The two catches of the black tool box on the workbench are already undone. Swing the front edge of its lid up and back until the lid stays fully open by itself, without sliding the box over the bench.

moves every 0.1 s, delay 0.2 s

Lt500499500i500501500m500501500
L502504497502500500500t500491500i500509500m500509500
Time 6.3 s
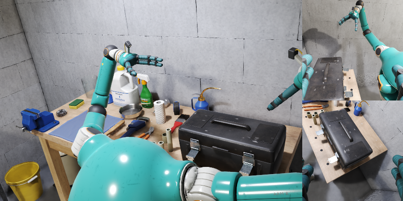C525 R589594437490573567586472544126t500425646i512574647m488574647e591618363 L484593528570516430429500429126t500575645i512426647m488426647e416650548

L505510491504499500500t500488500i500512500m500512500
L510517484507499501500t500489500i500511500m500511500
L514524478510499501500t500492500i500509500m500509500
L518530474512498501500t500494500i500504500m500504500
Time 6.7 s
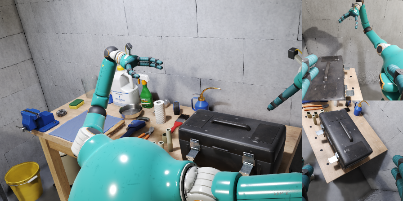C525 R589594437490573567586472544126t500425646i512574647m488574647e591618363 L486596525570519432430504429112t500565646i512436647m488436647e415651548

L521534472514497501500i500504500m500504500
L523536471516497501500t500498501i500506500m500506500
L524536472517498501500t500502500i500502500m500502500
L525537473517498501500t500496500i500504500m500504500
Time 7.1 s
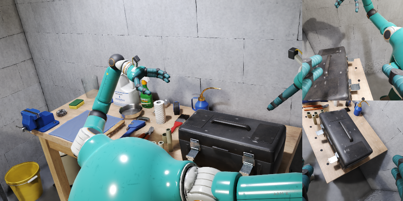C525 R589594437490573567586472544126t500425646i512574647m488574647e591618363 L494610513572533439432517428099t500558646i512443647m488443647e415655547

L527536474517497501500t500483500i500512501m500512501
L528535476517497502500t500497500i500502500m500502500
L528535477518497502500t500504499i500495499m500495499
L529534479518497501500i500492499m500492499
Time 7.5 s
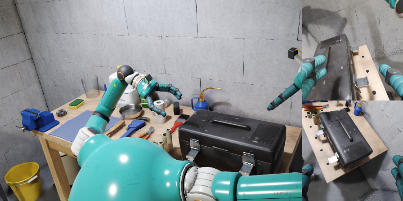C525 R589594437490573567586472544126t500425646i512574647m488574647e591618363 L505627501574548453435535433082t500550647i512451647m488451647e418657547

L530532481518497501500
L530529483518497501500
L531527485518497501500
L532526486518496502500
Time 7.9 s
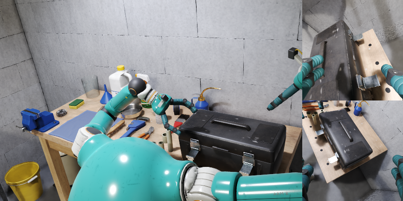C525 R589594437490573567586472544126t500425646i512574647m488574647e591618363 L518642492575560471436551442096t500557646i512444647m488444647e428653548

L532525487518496502500
L533523489518497501500
L533520490518497501500
L532517491518497501500
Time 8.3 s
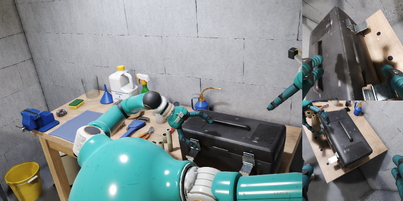C525 R589594437490573567586472544126t500425646i512574647m488574647e591618363 L532654486574566492438565456096t500557645i512444646m488444646e447647546

L531515492517497501500
L527512494514497501500
L523510495512498501500
L518507496509499500500
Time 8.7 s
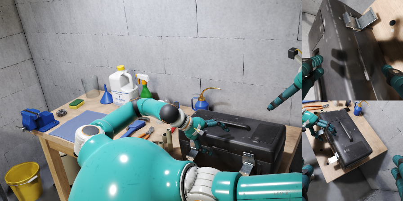C525 R589594437490573567586472544126t500425646i512574647m488574647e591618363 L544661482574567511439573470096t500557645i512444646m488444646e466642539

L513505497507499500500
L507503499e508501494
L503501500501500500500e503503498
L500500500
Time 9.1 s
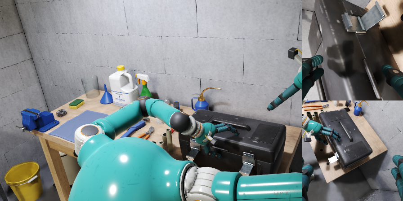C525 R589594437490573567586472544126t500425646i512574647m488574647e591618363 L553664481573564523439577480096t500557645i512444646m488444646e475639533

hold
hold
L500500500
L501501502
L502502503
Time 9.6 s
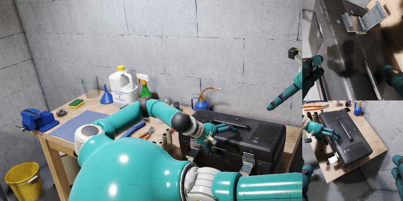C525 R589594437490573567586472544126t500425646i512574647m488574647e591618363 L553664481573564523439577480096t500557645i512444646m488444646e476640532

L503502503
L503502503
L502502503
L502501503
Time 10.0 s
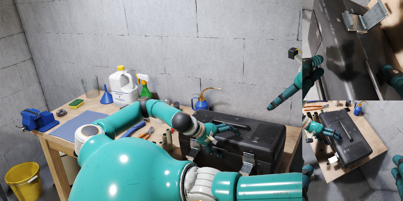C525 R589594437490573567586472544126t500425646i512574647m488574647e591618363 L554665482573564523439577480096t500557645i512444646m488444646e476640532

L502501503
L502500503
L502500503
L502500503
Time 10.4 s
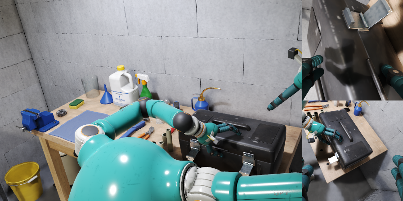C525 R589594437490573567586472544126t500425646i512574647m488574647e591618363 L555666483573564523439577480096t500557645i512444646m488444646e475640533

L502500503
hold
L502500503
L502500504
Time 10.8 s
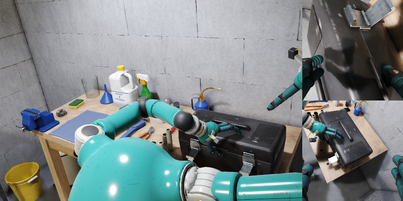C525 R589594437490573567586472544126t500425646i512574647m488574647e591618363 L556665484573564523439577480097t500558645i512444646m488444646e475640533

L500500500
hold
hold
hold
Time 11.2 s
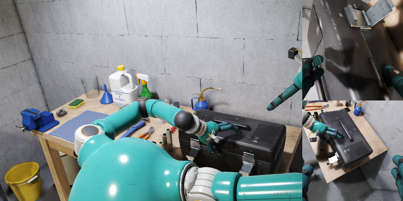C525 R589594437490573567586472544126t500425646i512574647m488574647e591618363 L556665484573564523439577480097t500558645i512444646m488444646e475640533

hold
Lt500498500
hold
L500497500t500499500
L500493500
L500490501500500501500
L501488501500500502500
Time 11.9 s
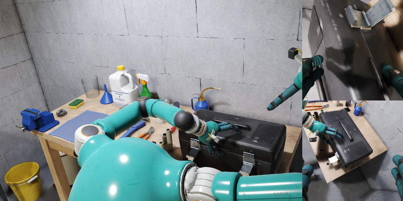C525 R589594437490573567586472544126t500425646i512574647m488574647e591618363 L556664484573564523439577480096t500557645i512444646m488444646e475640533

L502483501499500503500
L502478502499499503500
L503475504499499504500t500497501
L505473505499499504500
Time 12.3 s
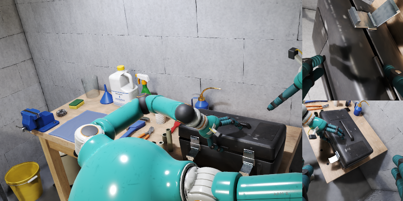C525 R589594437490573567586472544126t500425646i512574647m488574647e591618363 L557658485571567523436574479098t500559645i512444646m488444646e475636533

L506472508499499504500t500496501
L507473510498499503500
L508474511498498503500t500495501
L508474513499497503500t500497501i500504500m500504500e504485494
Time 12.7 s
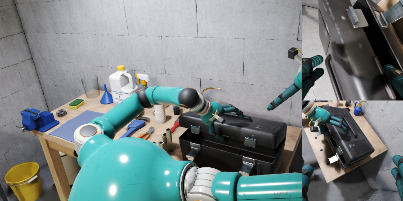C525 R589594437490573567586472544126t500425646i512574647m488574647e591618363 L559647487566571523433570477099t500560645i512444646m488444646e477627531

L507475514499495503500t500498500i500512500m500512500e504484493
L506478515499494503500t500499500i500512500m500512500e505485492
L504483512500496502500t500497500i500500501m500500501
L502489508t500493501i500498501m500498501
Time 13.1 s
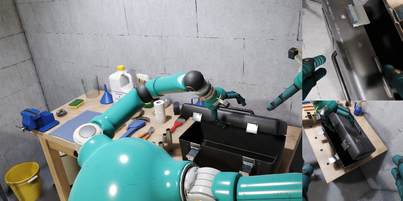C525 R589594437490573567586472544126t500425646i512574647m488574647e591618363 L562636493561575525431566471091t500559646i512451646m488451646e478620529

L500494505t500489501i500500501m500500501
L500498502500500500500i500503500m500503500
Lt500489500i500506500m500506500
Lt500491499i500506499m500506499
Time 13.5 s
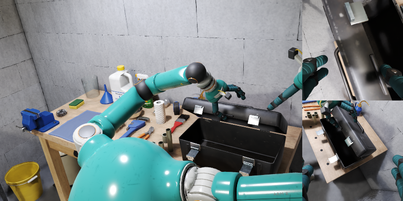C525 R589594437490573567586472544126t500425646i512574647m488574647e591618363 L563631496560576526431565469084t500553646i512452648m488452648e478617527

Lt500491499i500506499m500506499
Lt500492499i500506499m500506499
Lt500492500i500506500m500506500
Lt500499500i500498500m500498500
